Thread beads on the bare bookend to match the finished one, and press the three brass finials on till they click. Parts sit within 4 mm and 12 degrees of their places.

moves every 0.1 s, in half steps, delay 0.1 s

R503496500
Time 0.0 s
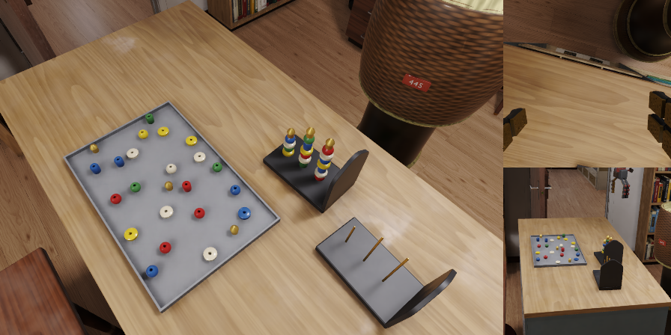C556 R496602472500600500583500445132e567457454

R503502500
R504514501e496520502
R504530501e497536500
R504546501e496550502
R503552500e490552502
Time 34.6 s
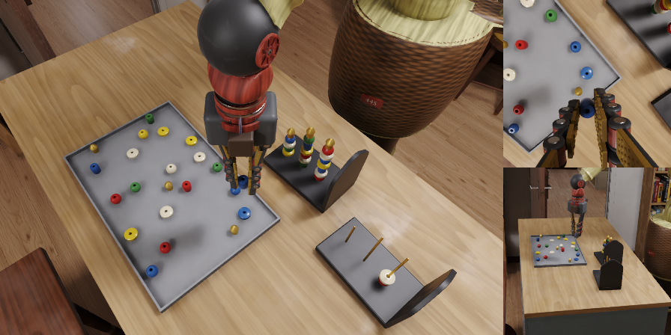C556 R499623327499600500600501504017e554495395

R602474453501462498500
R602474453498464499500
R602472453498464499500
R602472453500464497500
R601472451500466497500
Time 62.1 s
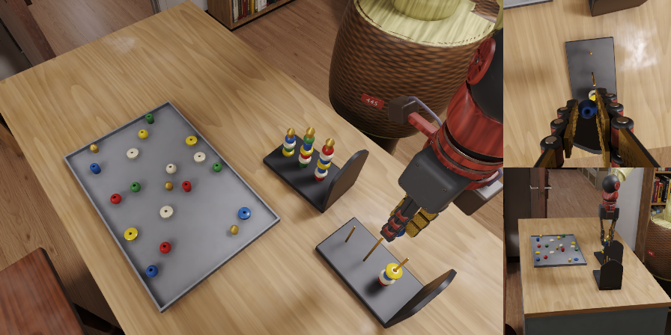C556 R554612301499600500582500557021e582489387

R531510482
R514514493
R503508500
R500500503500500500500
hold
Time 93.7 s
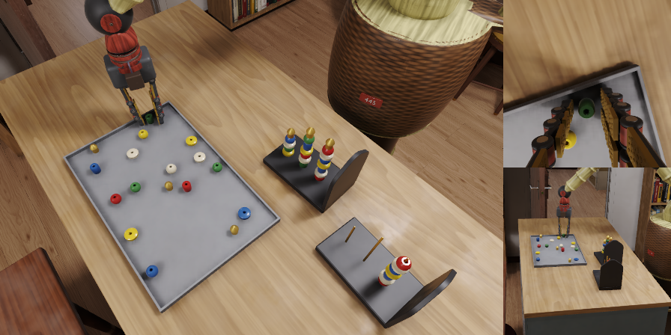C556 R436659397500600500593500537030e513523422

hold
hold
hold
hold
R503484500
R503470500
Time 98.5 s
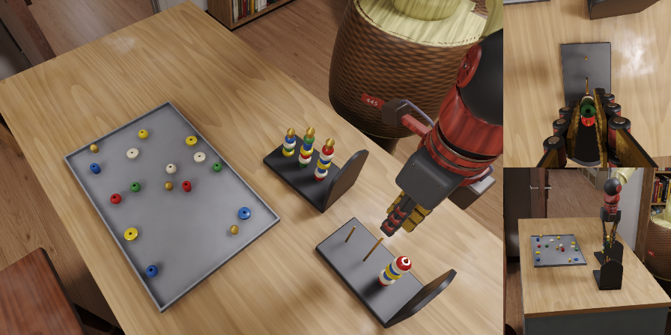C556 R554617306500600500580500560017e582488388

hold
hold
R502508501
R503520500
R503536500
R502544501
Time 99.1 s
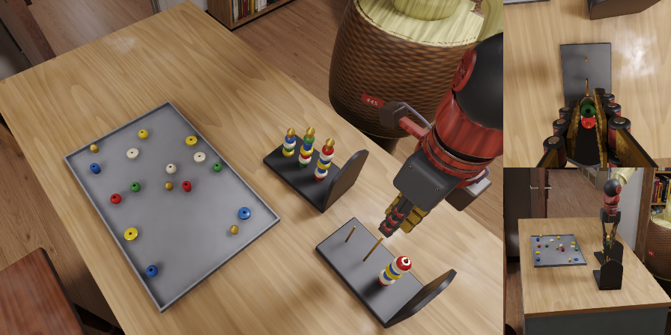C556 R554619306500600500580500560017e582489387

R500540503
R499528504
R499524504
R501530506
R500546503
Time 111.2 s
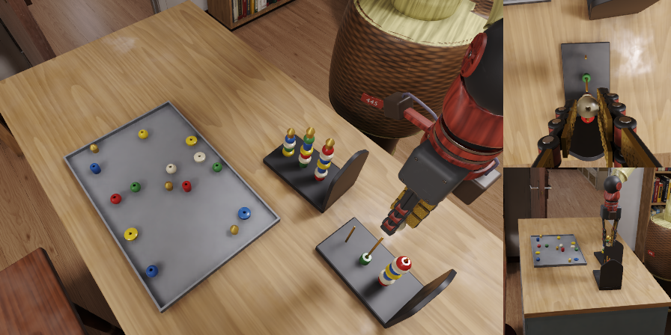C556 R554614306500600500580500560025e582487390

hold
hold
R502510501
R502526501
R502546501
R500556503
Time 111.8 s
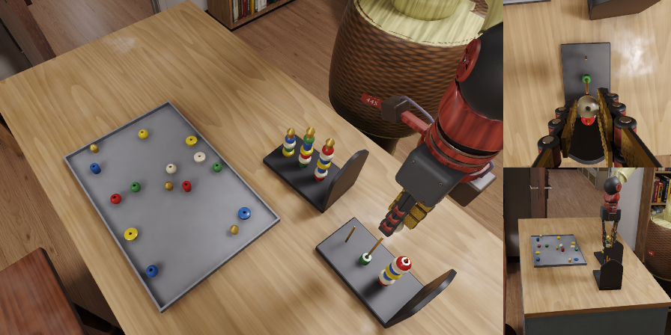C556 R554617306500600500580500560025e582489388

R500552503
R500536503499500502500
R500528503
R501532506
R499550504
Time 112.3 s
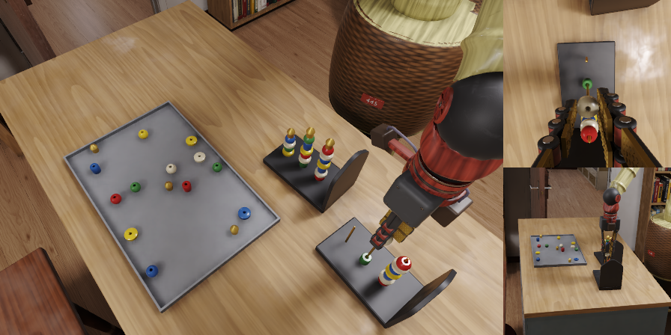C556 R554629306500600500580500560025e580494384

R500568503
R500578503
R499570502500500500518
R499554504
R499534504
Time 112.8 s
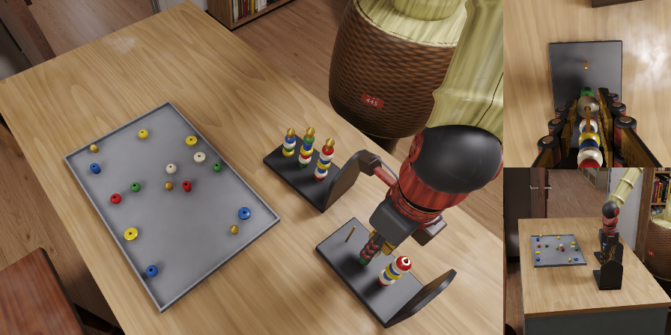C556 R554646306500600501580500560025e578503377

R499514504
hold
hold
R500496503
hold
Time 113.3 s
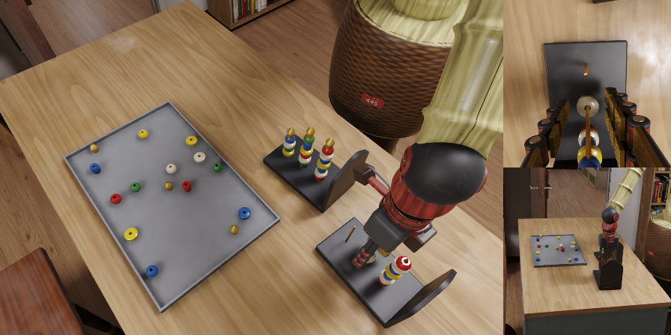C556 R554651306500600500580500560043e577505375

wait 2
R500484503
R500468503
R499440502
R500418503
R499396502
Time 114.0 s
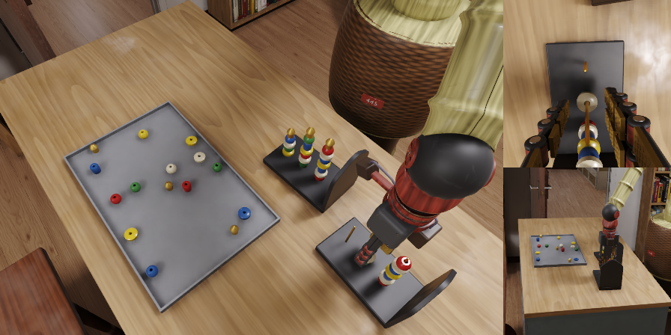C556 R554645306500600500580500560043e578502377

R497392503
R489398504500504500500
R475414508500508500496
R447440516501514498500
R421462523501518498500
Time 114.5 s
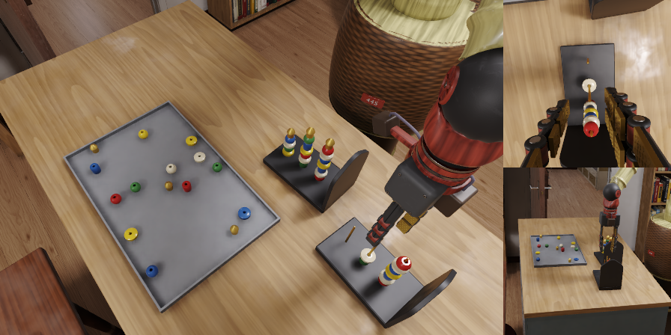C556 R552621306499600500581501558043e581490387

R400488529501522498500
R392504532500526500500
R391516534500530503500
R392518532500530503500
R392520532500530503500
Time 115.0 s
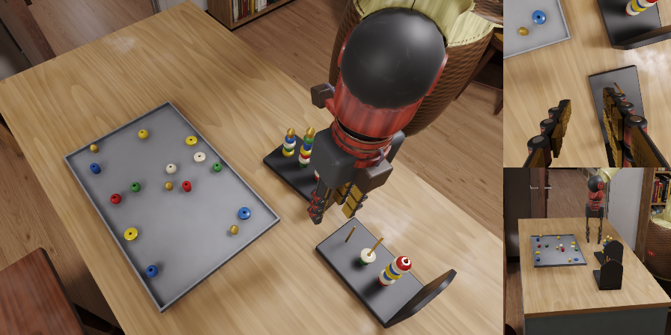C556 R528618313501600500592499540039e570491390

R391520531499532502500
R389522533499534502500
R391522534500534503500
R391522534500532503500
R392522532500532503500
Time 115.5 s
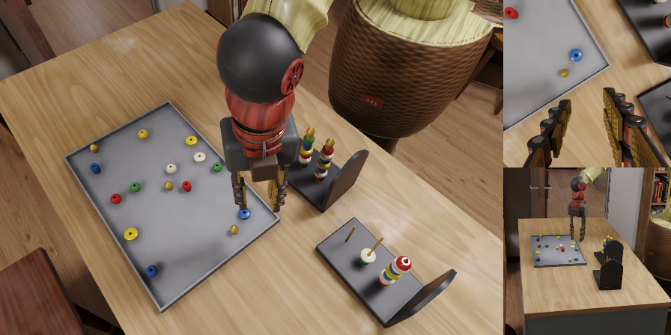C556 R500625320501600500599499513039e555499390

R392520532499534502500
R392520532499534502500
R392520532500532503500
R392522532500532503500
R393522531500530503500
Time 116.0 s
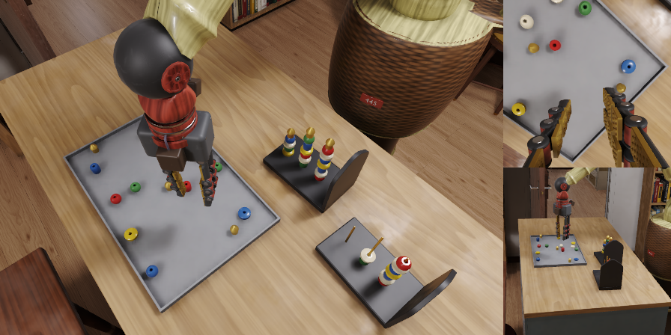C556 R472631328501600500599499484039e539509391

R393522531499530502500
R393520531499528502500
R393520531500526503500
R400522529500520503500
R411526525500516503500
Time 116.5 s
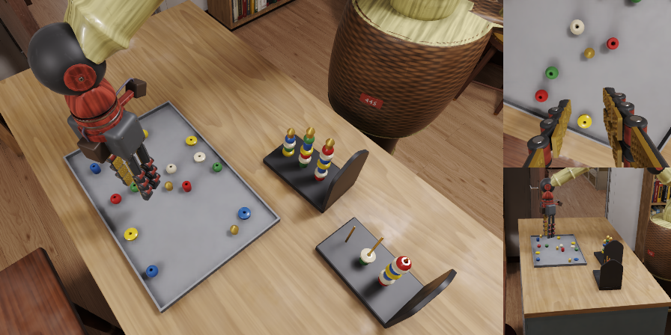C556 R444637336501600500591499459039e522526393

R431532520
R450534516
R474530509
R489520504
R502508501
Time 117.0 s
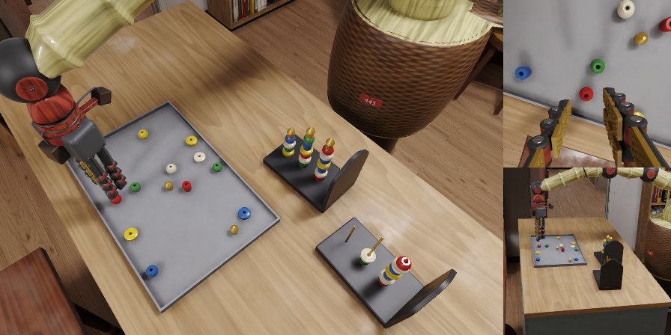C556 R426646341501600500588500453039e512545394

R504500501
hold
hold
hold
hold
R507496501
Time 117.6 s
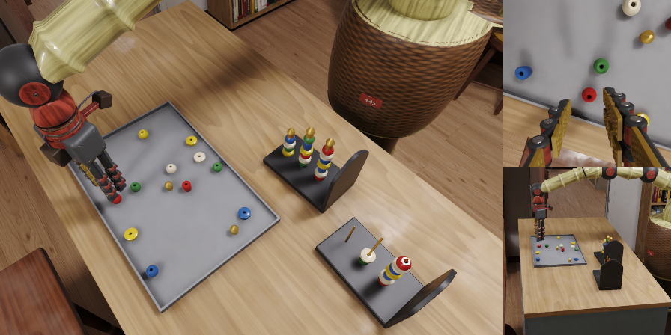C556 R426647341500600500588500453039e512546394

R510494501
hold
hold
hold
R503504500
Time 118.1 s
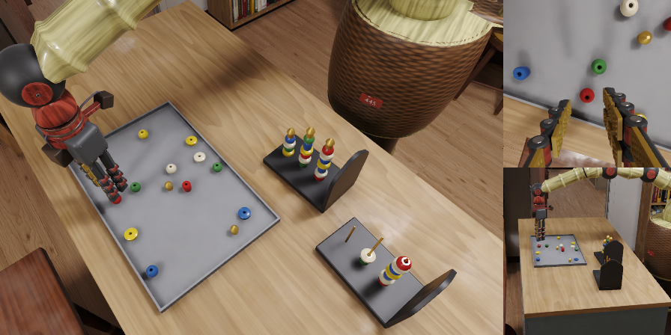C556 R427647341500600500588500453039e512545394

R503514500
R504530501
R504538501
R504542501
R504536501500500500479
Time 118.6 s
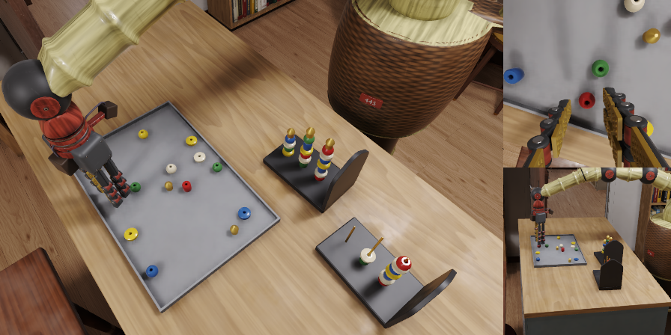C556 R426654340500600500588500453039e511549393

R504526501
R504514501
hold
hold
R503494503
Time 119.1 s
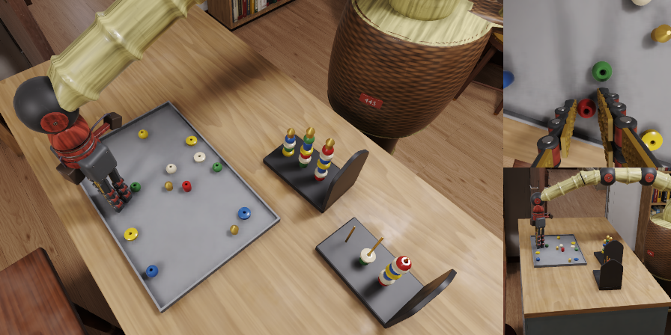C556 R426660340500600500588500453021e511554393

hold
hold
R504496501
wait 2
R504482501
R504466501
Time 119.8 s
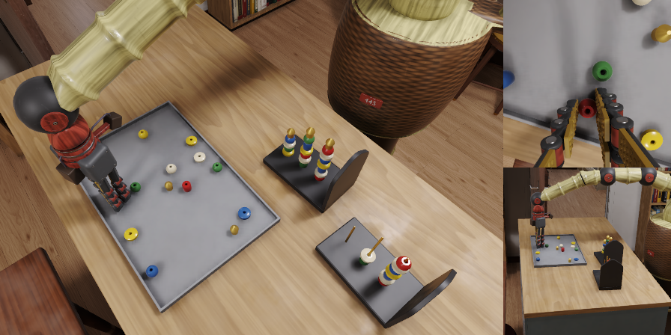C556 R426660340500600500588500453020e511554393

R507440501499498502500
R518424500500496500500
R542412491500488500500
R569418482500482500500
R593432476500476500500
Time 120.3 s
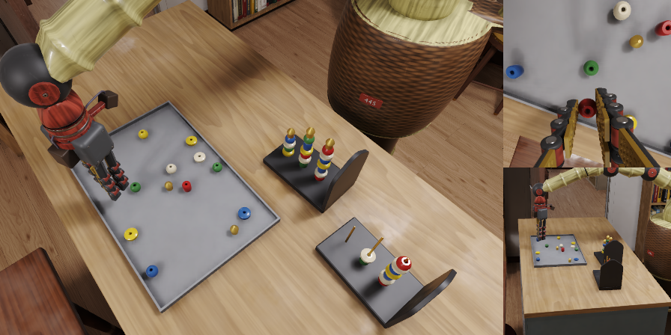C556 R431644339500600500591500458020e514541393

R606448474500472500500
R611462473501470498500
R612468472501470498500
R612470472501470498500
R612470472500468497500
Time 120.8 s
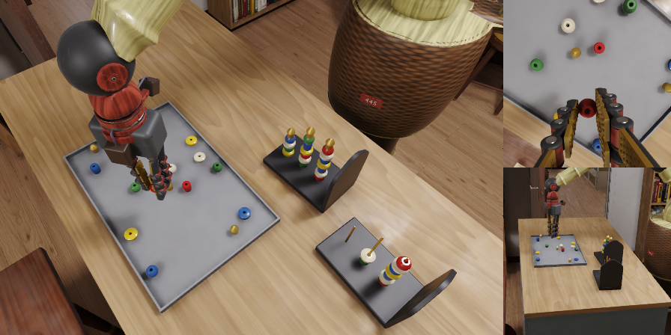C556 R458633332499600500598501481020e530518392

R612468472500466497500
R612470472501466498500
R612470472501466498500
R612470472500468497500
R612470472500468497500
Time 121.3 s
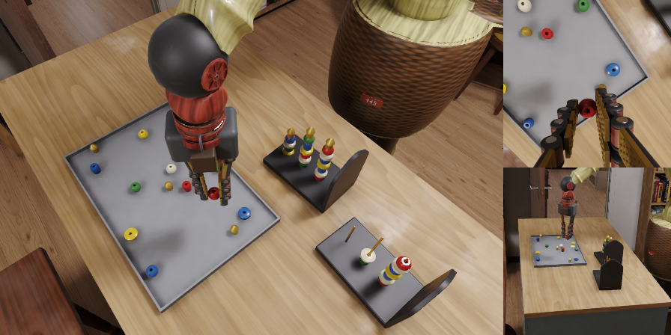C556 R486627324499600500599501511020e546504391

R612470472501466498500
R612470472501466498500
R610470472500468497500
R608472473500470497500
R608470473498472499500
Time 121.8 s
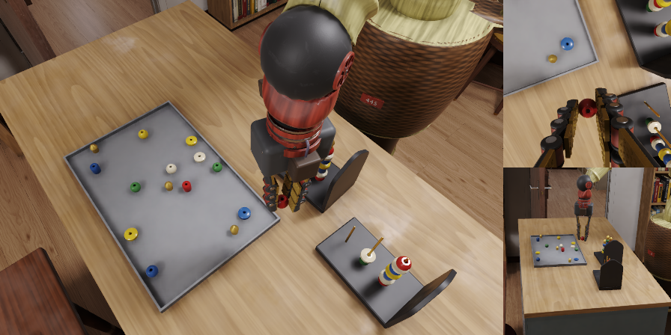C556 R515620317499600500592501538020e562494391

R610470472498472499500
R610470472500474497500
R604474475501478498500
R596480476501484498500
R581494481
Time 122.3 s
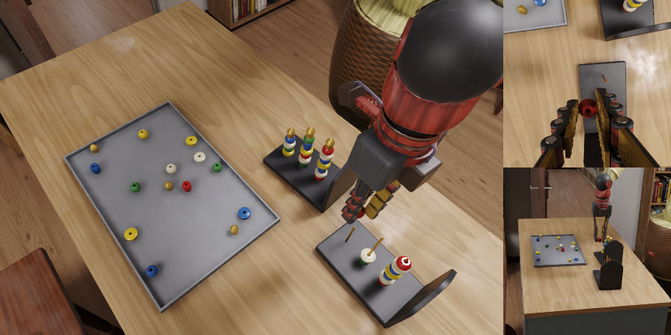C556 R542614309499600500582501558020e577488391

R563506484
R538514492
R517516498498500499500
R504510501
hold
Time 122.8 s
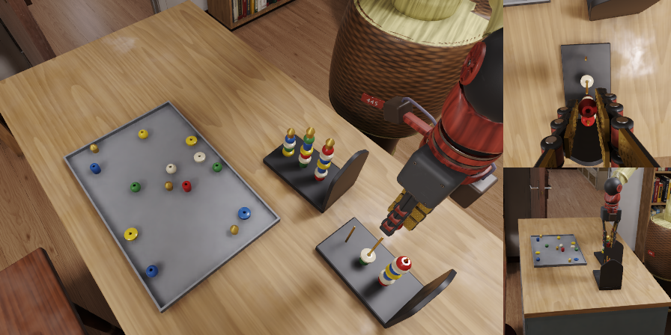C556 R554617306499600500580500560020e582488389

hold
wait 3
R496498505
R493498505
hold
hold
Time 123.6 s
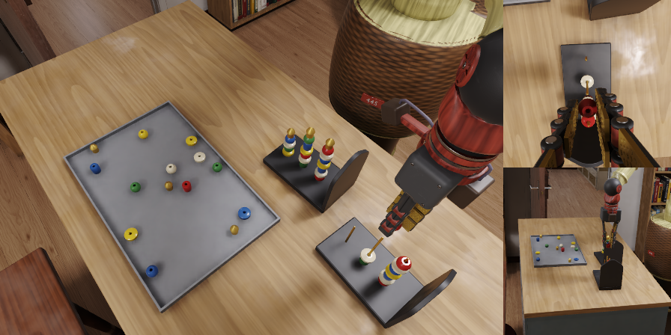C556 R553617306500600500580500560020e582489389

hold
R503506503
R503518503
R502536501
R499544502
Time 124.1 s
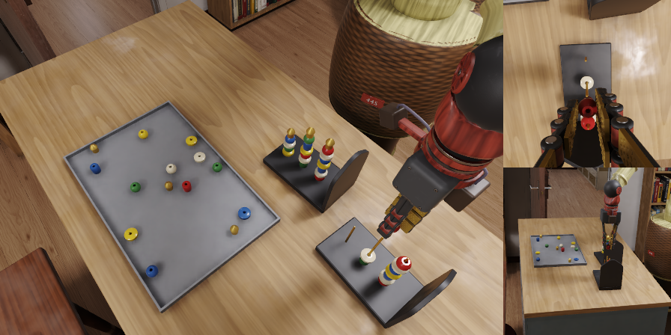C556 R554620306500600500580500560020e582489388

R500540503
R500528503
R499524504
R499530504
R500544503
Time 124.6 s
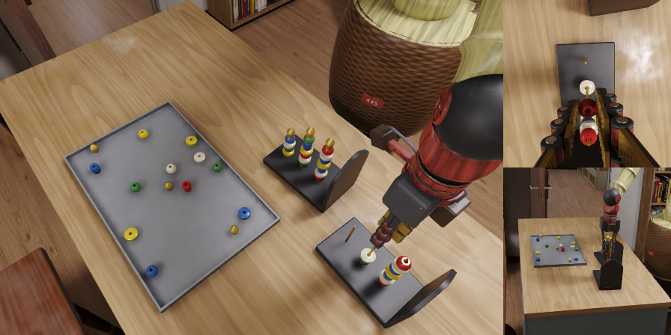C556 R554630306500600500580500560020e580494384

R500558503
R500566503
R499560504498498499518
R499546504
R499528504
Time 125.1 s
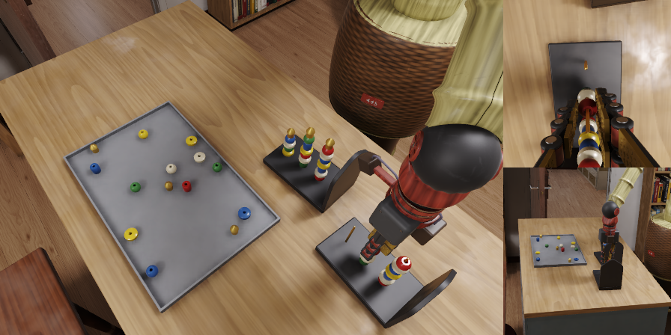C556 R554645306500600500580499560020e578501378

R500510503
R500500503
hold
hold
hold
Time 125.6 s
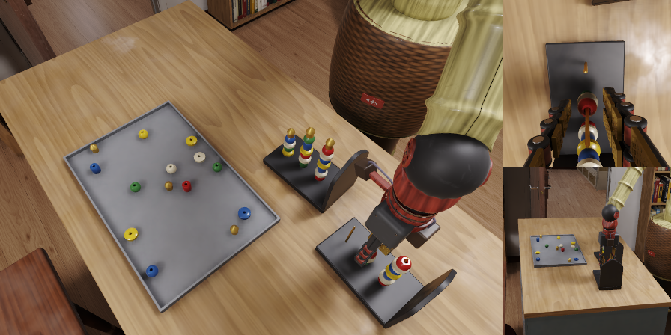C556 R554648306500600500580500560039e578504376

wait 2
R500484503
R500466503
R499440502
R499418504
R499398502500502500500
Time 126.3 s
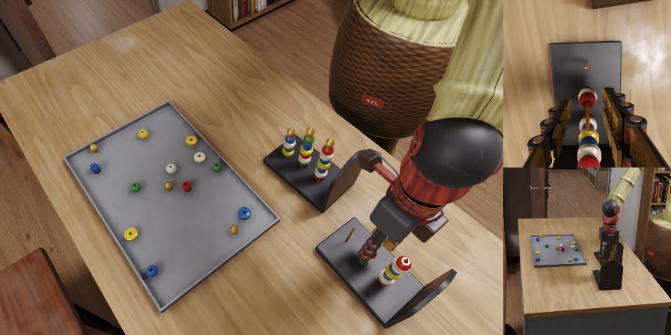C556 R554640306500600500580500560039e578500379

R498388506502504501500
R488386511502514501500
R476392522501524498500
R454414540501532498500
R437438554501536498500
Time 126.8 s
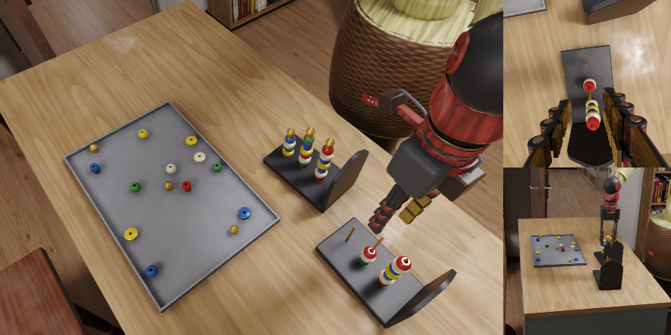C556 R551613308500600499586501550039e581487390

R426466561501540498500
R423484564502540501500
R426502563502540501500
R430510562502540501500
R432516560502540501500
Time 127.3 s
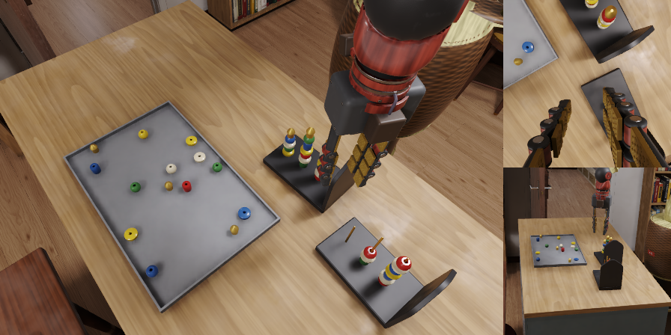C556 R532608323500600500598500518039e576482401

R433520559502540501500
R434524557500540500500
R435526555500540500500
R437526554502538501500
R438526552500538503500
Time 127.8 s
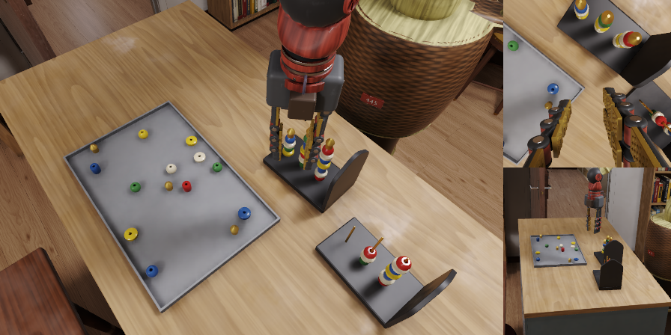C556 R515615337501600500598499483039e568483405

R439528554500540503500
R438528555502540501500
R438528555502540501500
R437528554500540500500
R435530555499538502500
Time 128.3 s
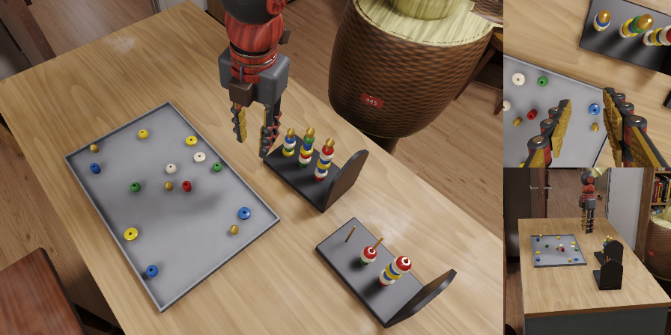C556 R499622350501600500587500450039e559487407

R434530557500538503500
R433530559502540501500
R432532560502540501500
R427536562500538503500
R425538565500538503500
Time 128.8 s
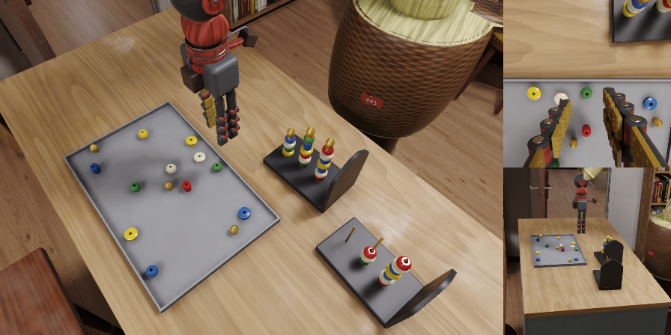C556 R482631365501600500564500423039e547492410

R426538563500534503500
R432540560502526501500
R446542546502514501500
R463542532
R483532517
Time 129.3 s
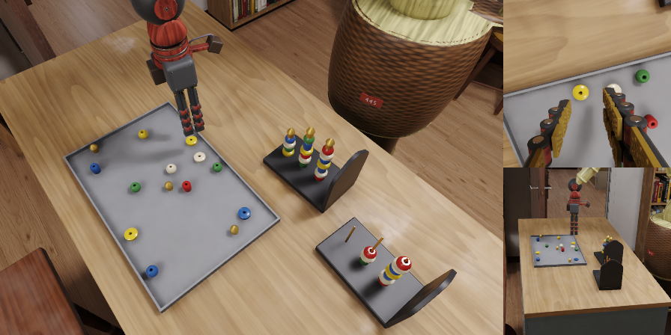C556 R464643379501600500545500411039e534502415

R494522508500500503500
R500510503
hold
hold
R504496501
hold
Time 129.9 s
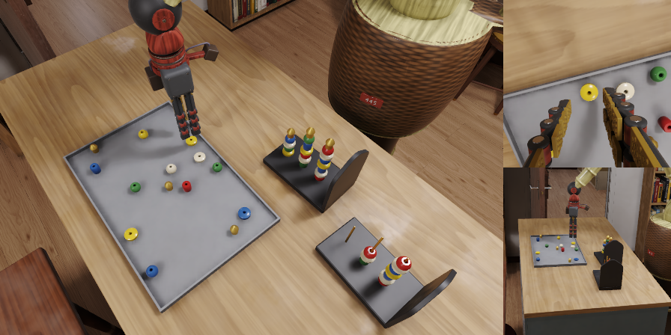C556 R462647381500600500545500411039e530505415

R504500501
R506508499
R506520499
R507534498
R506540499
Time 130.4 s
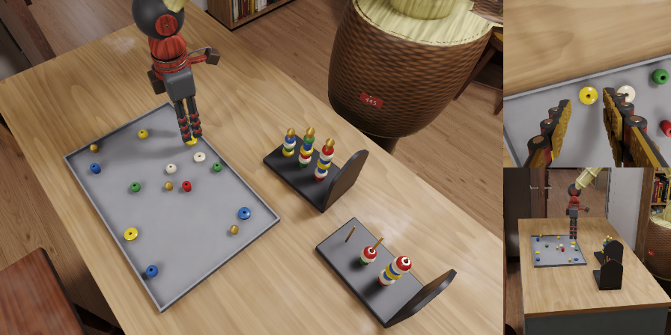C556 R463650381500600500545500411039e530507414

R504540501
R502530501499500502483
R504522501
R503510500
hold
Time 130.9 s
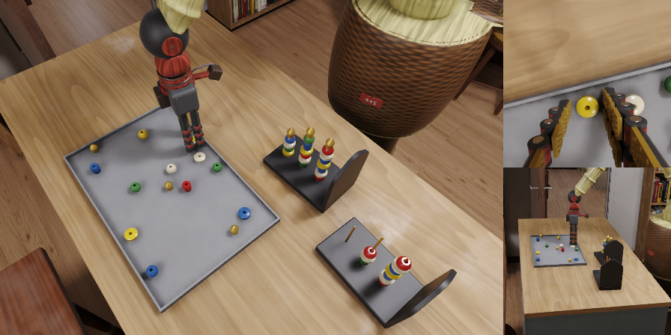C556 R463660381500600500545500411039e527512412

hold
hold
hold
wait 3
R504496501
R506496499
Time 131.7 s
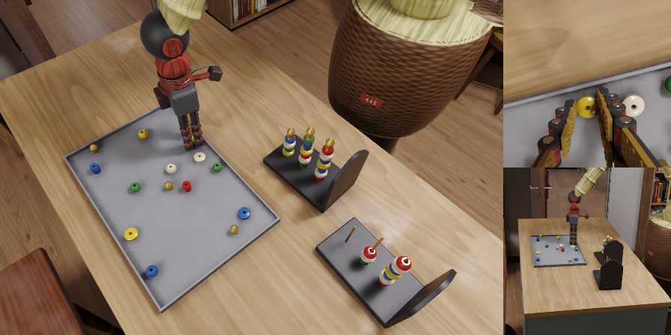C556 R463660381500600500545500411025e527513412

hold
hold
hold
R503484500
R503468500
R505442497500496500500
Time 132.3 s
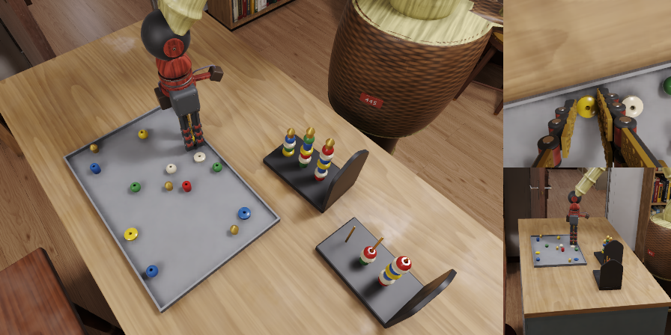C556 R464659380500600500545500411025e527512412

R512426495500492500500
R529416480500482500500
R548420465501470498500
R560432451501464498500
R566448446501462498500
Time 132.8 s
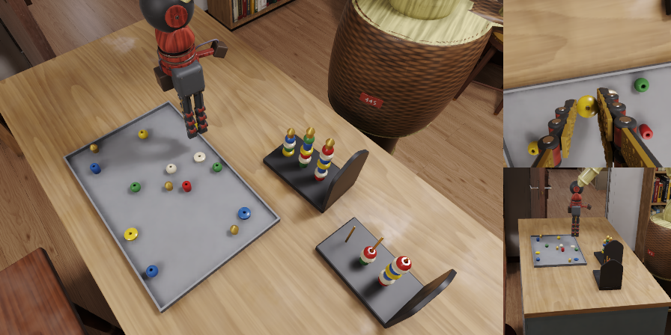C556 R469642377499600500556500417025e536501414

R569462446500462497500
R568470447498460499500
R566474449498460499500
R565474450498462499500
R565474450498462499500
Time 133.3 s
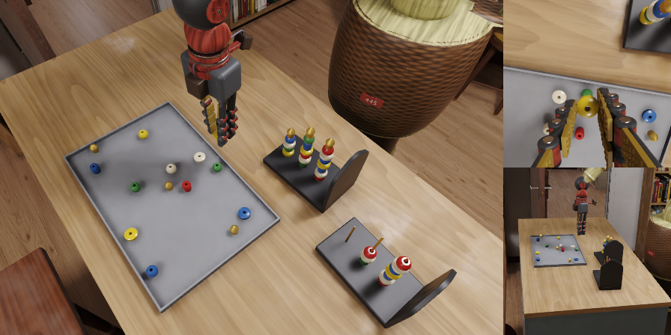C556 R485633363499600500580501440025e548493409

R562474450498462499500
R561476452500462500500
R560476454501462498500
R560476454501462498500
R560474454498462499500
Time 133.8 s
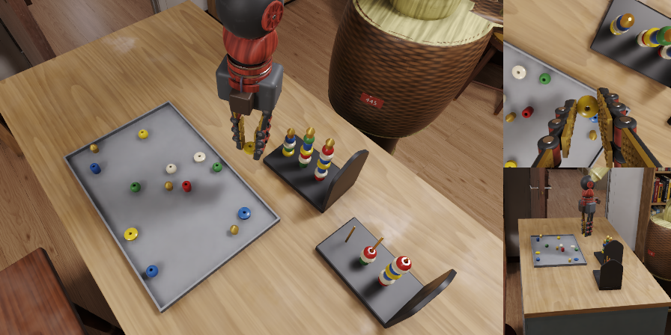C556 R501627350499600501596501470025e557489405

R560476454498462499500
R561476455498462499500
R560476454498462499500
R560474454498462499500
R561474452500460497500
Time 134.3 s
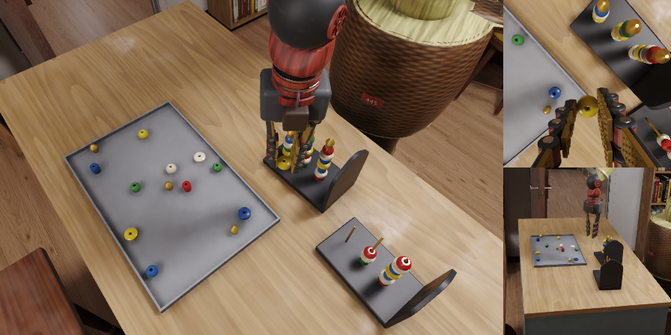C556 R516622337499600500600501504025e566486402

R562474450500462497500
R565474447500462500500
R568472447498462499500
R572470445498462499500
R574470442498462499500
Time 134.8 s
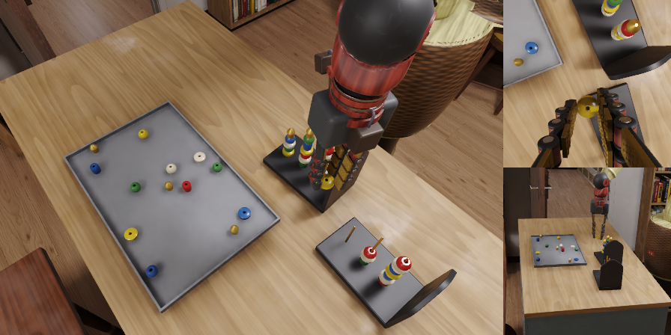C556 R532616324499600500593500537025e574485398

R573472441498466499500
R570478444498474499500
R560492454500486497500
R546506463
R528514479
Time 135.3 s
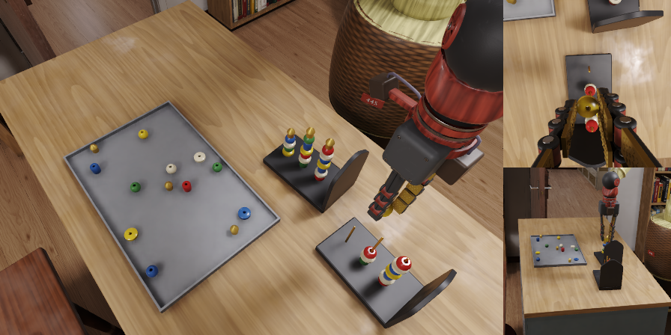C556 R550611309500600500580500560025e582486392

R511516493
R502508501
hold
R500496503499500502500
hold
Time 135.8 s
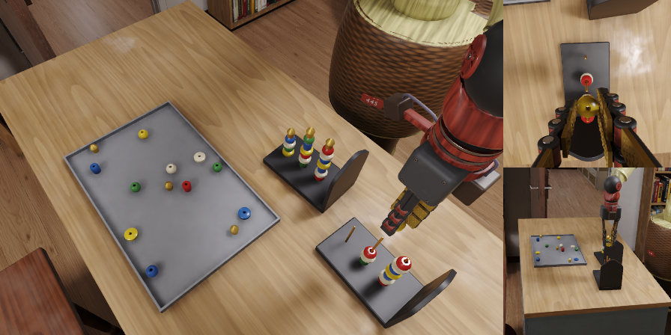C556 R554614306501600500580499560025e582488389

hold
R500510503
R497526503
R497546503
R497556503
